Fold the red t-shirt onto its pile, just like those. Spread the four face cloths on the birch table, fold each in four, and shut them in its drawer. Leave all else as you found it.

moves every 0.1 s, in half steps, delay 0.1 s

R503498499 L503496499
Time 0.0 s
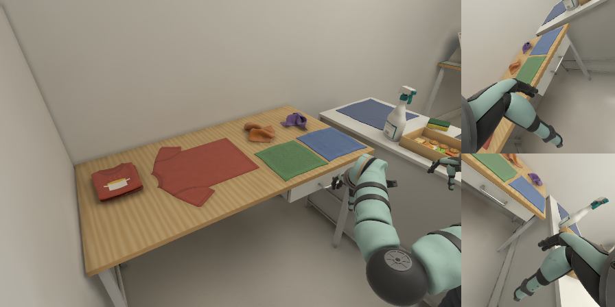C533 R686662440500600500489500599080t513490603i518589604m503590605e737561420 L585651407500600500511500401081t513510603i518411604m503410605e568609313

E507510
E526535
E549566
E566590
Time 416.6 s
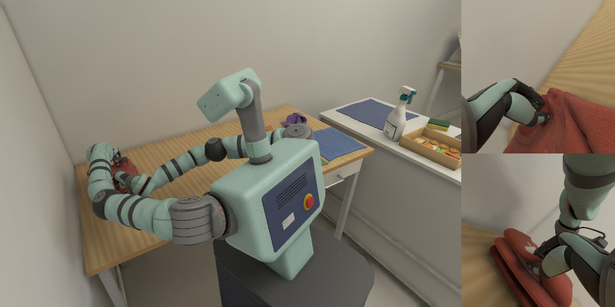C533 R380671455452579538438439550002t513533603i518547604m503548605e483635459 L369669491494596528521528406015t513474605i518447605m503447605e408636392

L512500546513506504500
L513498538513504504500t500499499
L511494526510502502500
L506484513505500502500
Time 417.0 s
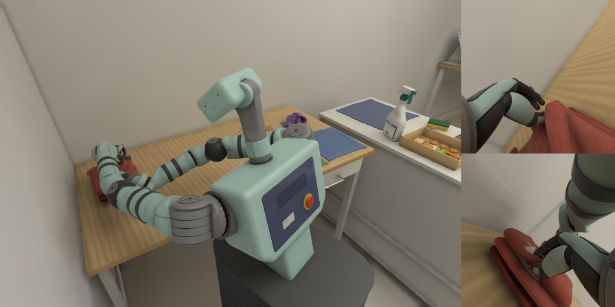C533 R381671455452579538438439550002t513533603i518547604m503548605e483635459 L370669502494593537516537409015t513474605i518447605m503447605e414637402

L506474504504498503500
L506464499503496501500
L506458499502496499500
L506460499500496500500
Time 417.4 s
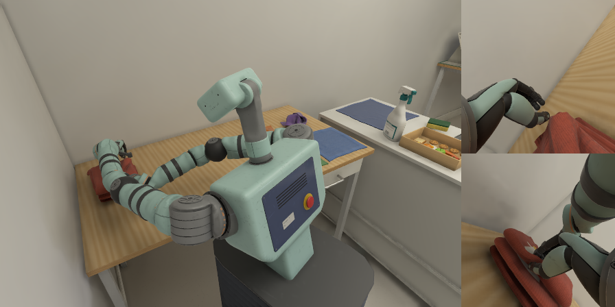C533 R380671455452579538438439550002t513533603i518547604m503548605e483635459 L370665504493591540517540410014t513473604i518447605m503447605e415635404

L507470496t500501501
hold
L505494497
hold
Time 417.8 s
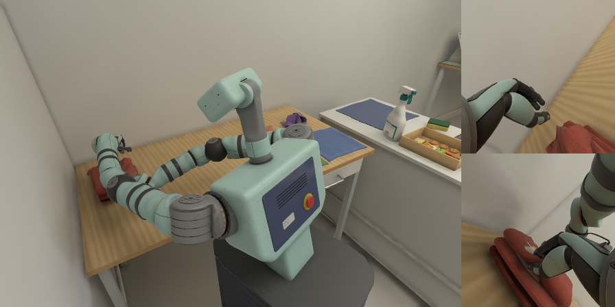C533 R381671455452579538438439550002t513533603i518547604m503548605e483635459 L370659504492592540518540410015t513474605i518447605m503447605e414632403

hold
R506494499t500501500i499499500m501500500
Rt500493501i500507501m500507501
R504494500t499485501i500514501m500513501
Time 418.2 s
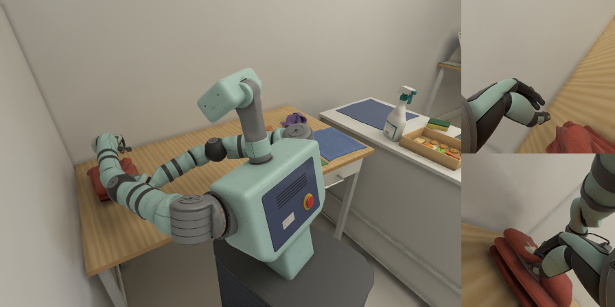C533 R381671455452579538438439550003t513532603i518547605m504548605e483635459 L370659505492592540518540410015t513474605i518447605m503447605e414632403

R504494498t499483501i500515500m500514500
R505492497i500511500
Rt500488501
R506496499t500489500
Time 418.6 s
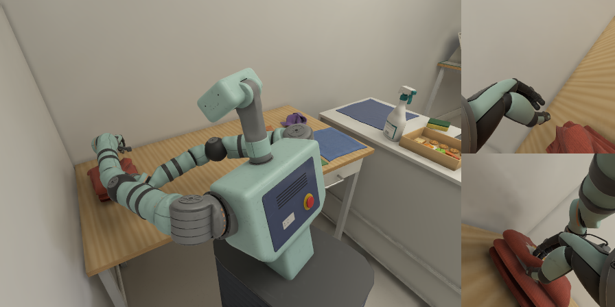C533 R381670454452579538439439550027t513522604i518561605m504562605e483635460 L370659505492591540518540410015t513474605i518447605m503447605e414632403

R506496499t500489500
R504496500t500491500e496492497
Rt500494500
Rt500500501
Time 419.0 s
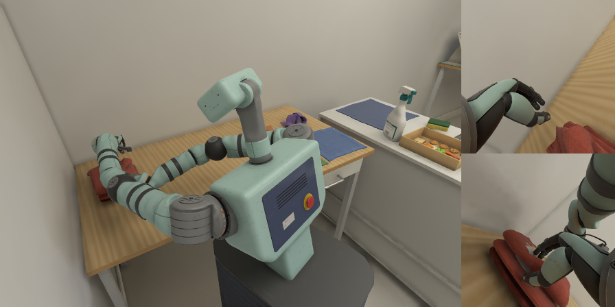C533 R381670454452579538438439550039t513511604i518563605m504564605e482634460 L370660505492592540518540410015t513474605i518447605m503447605e414632403

Rt500504500
Rt500505500
Rt500505500
Rt500505500
hold
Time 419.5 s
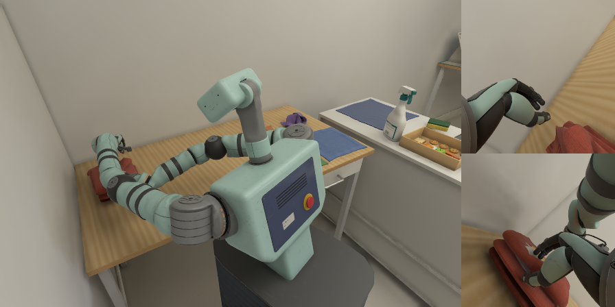C533 R381670454452579538438439550038t513513604i518563605m504564605e482633460 L370659505492591540518540410015t513474605i518447605m503447605e414632403

Rt500503500
R503496501t500502500
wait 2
R517494489503500501500t499501500 L500488491501496502500t500503500i500497500m500497500
R529490477 L493482486500494500500t500508500i500492500m500492500
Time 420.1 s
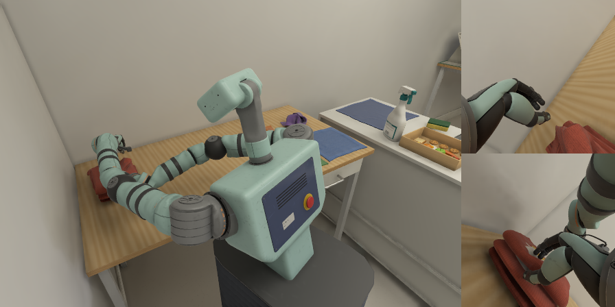C533 R381670454452579538438439550035t513516604i518563605m504564605e482633460 L370659505492592540518540410015t513474605i518447605m503447605e414633403

R536484478t500499500e505494518 L490480480497492499500
R539480485e506488526 L489478479498492501500
R540472495498496496500t500498500 L490476476498492501500
R543466505497492495500 L487476475497490499500
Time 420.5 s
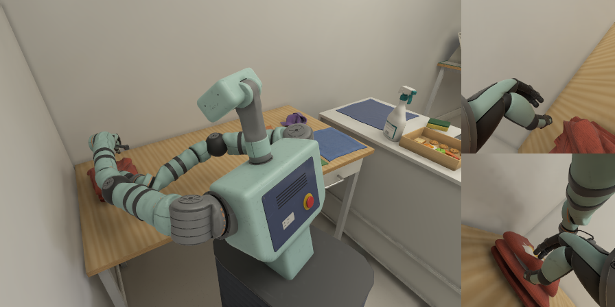C533 R388667450451578539439438549035t513516604i518563605m504564605e484632465 L367656501490592538523540411029t513481605i518440605m503440605e411631399

R548458516495490494500 L487474473495488498500
R554454522493486490500 L489476470495490498500
R555456526494484487500e537466573 L491476469496490500500
R555462529495484489500e539464570 L490476467495490498500e488482481
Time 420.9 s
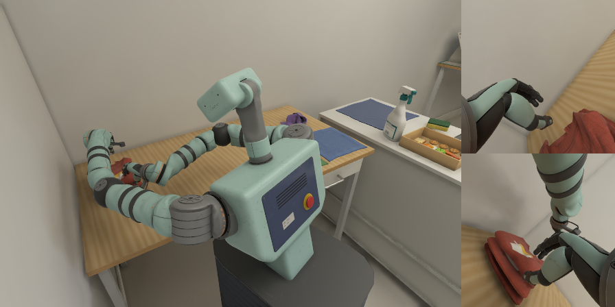C533 R398659453453582532432443545036t513515604i518563605m504564605e489628480 L363651495488593535531537412030t513482605i518439605m503439605e408629394

R552468532495486489500e547470566 L490478467495490498500
R548472538495486489500e548474561 L492478466495490498500
R545476545495486489500e554476558 L495480464492492497500
R542478548496486491500e556476554 L497482463492492497500
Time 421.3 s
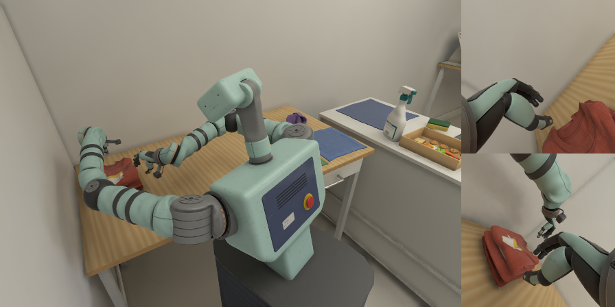C533 R409653460456587523422450539036t513515604i518563605m504564605e499621494 L360647488487594530538533414030t513482605i518439605m503439605e404625388

R539480550496486491500 L499484462494492496500
R536482549496486491500 L500486464493492495500
R531486549496488493500 L502486468491494496500
R529490548496488493500 L503488470492496497500
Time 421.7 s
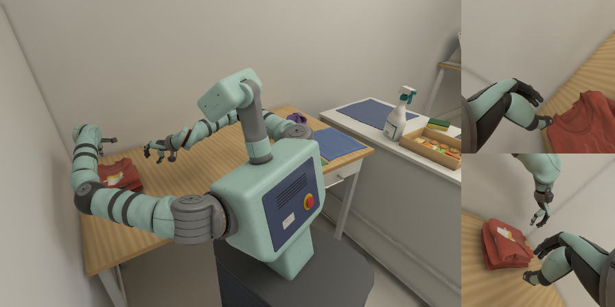C533 R417649470460590515415457531036t513515604i518563605m504564605e512616505 L359644480488596524544527415030t513482605i518439605m503439605e402622382

R524492544498490492500 L504488471495496498500
R521494537499492494500 L504490476496496497500
R513496521 L504494485
hold
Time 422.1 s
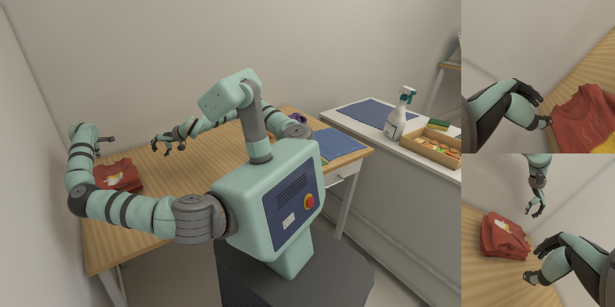C533 R422648480463592511411462525036t513515604i518563605m504564605e522614511 L359643474489598519548522415030t513482605i518439605m503439605e401621378

hold
hold
hold
hold
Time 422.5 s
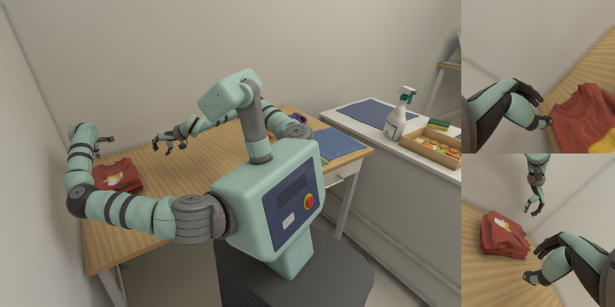C533 R423648481464593511411462525036t513515604i518563605m504564605e522614511 L359643473489598519548522415030t513482605i518439605m503439605e401621377

hold
R501498497
hold
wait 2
R489498496498500496500
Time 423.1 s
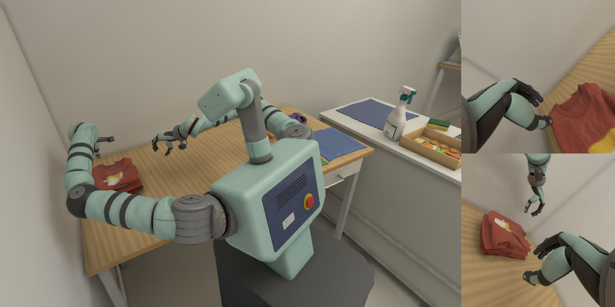C533 R423648480464593511411462525036t513515604i518563605m504564605e522614511 L359643473489598519548522415030t513482605i518439605m503439605e401621377

R472498494497500495500
R462500490498502492500e459490476
R457502490497504490500
R453504488496504488500
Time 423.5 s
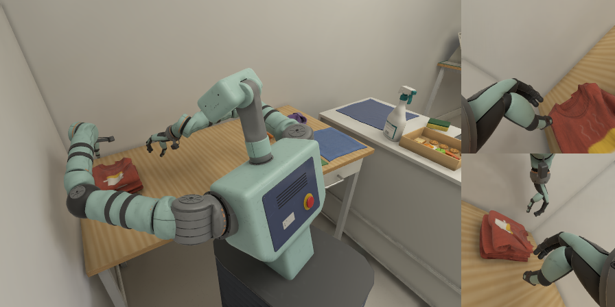C533 R416649479469595509409468526036t513515604i518563605m504564605e517613508 L359643473489598519548522415030t513482605i518439605m503439605e401621377

R453508486496504487500
R450510485496506487500
R449512483496506487500
R448514481495508485500
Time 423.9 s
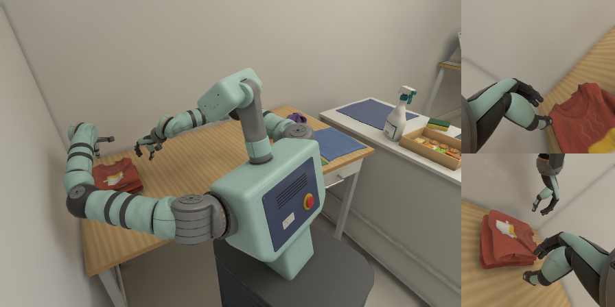C533 R404652476480598507407479531036t513515604i518563605m504564605e505612499 L359643473489598519548522415030t513482605i518439605m503439605e401621377

R448516481494510483500
R445520480494512483500
R446522478494512483500
R462528483494510487500
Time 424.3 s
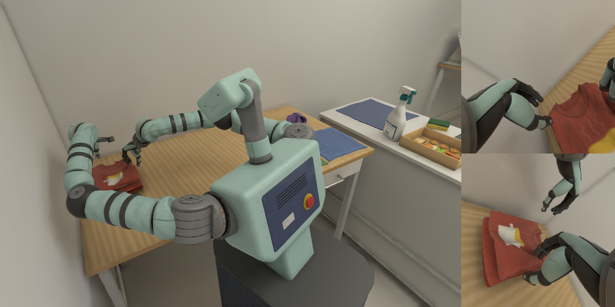C533 R392657472494600502408494539036t513515604i518563605m504564605e491614483 L359643473489598519548522415030t513482605i518439605m503439605e401621377

R481534489496508493500
R498538492 L504496500
R508540494500500500500
R513536494
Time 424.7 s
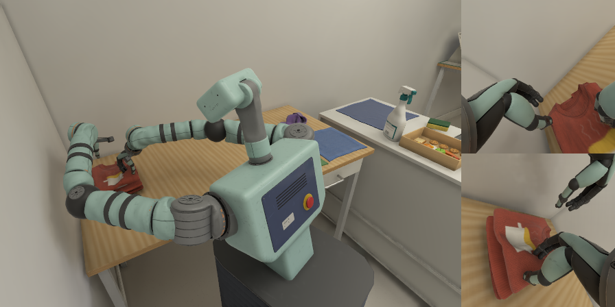C533 R388665469500600500410500543036t513515604i518563605m504564605e484618469 L359643473489598519548522415030t513482605i518439605m503439605e401620377

R513526491
R513514494
hold
Rm499500501
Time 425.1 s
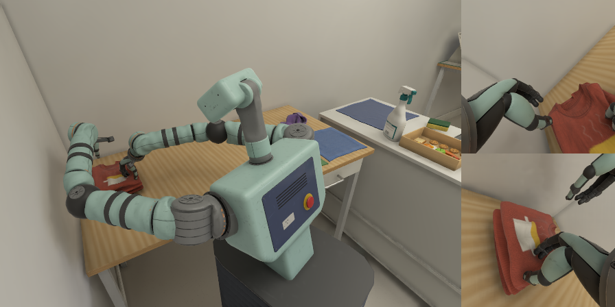C533 R389670468500600500410500543036t513515604i518564605m504564605e484622471 L359643473489598519548522415030t513482605i518439605m503439605e401620377

hold
R505498497
R506482499500500500500
R506462499501502502500i500498500
R509450500503502505500m500499500e505472511
R514448502503500505500i500499500
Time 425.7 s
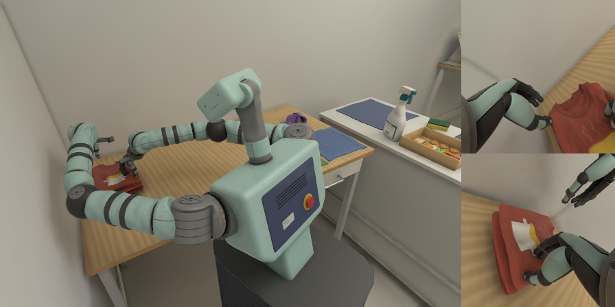C533 R389667468499600500410499543036t512515604i518564605m503564606e485620472 L359643473489598519548522415030t513482605i518439605m503439605e401621377

R520452504502498508500i500501500
R528460506504496509500i500501500
R542464512505494511500
R555468520504494512500
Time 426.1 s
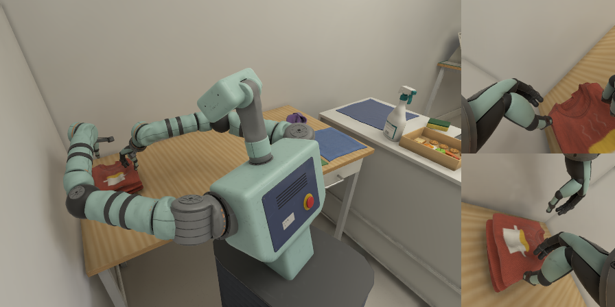C533 R393657469493600503410492542036t512515604i518563605m503564606e489613480 L359643473489598519548522415030t513482605i518439605m503439605e401620377

R566472525504492513500
R574476528507488514500e566486574
R579482528504488513500
R581486528504488513500
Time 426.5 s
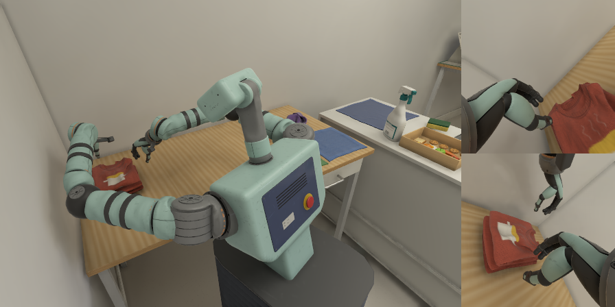C533 R406651474482598507409480535036t512515604i518564605m503564606e502609497 L359643473489598519548522415030t513482605i518439605m503439605e401621377

R576490527504488513500
R567496522503490510500
R541498515501494506500
hold
